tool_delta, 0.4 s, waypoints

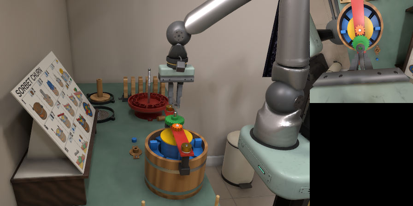R 78 359 815, 0 100 -1, -99 0 -13, 15. Base. Camera 632, 1 41 91, 100 -3 0

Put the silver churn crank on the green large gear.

R499501521500500501485 B500500500
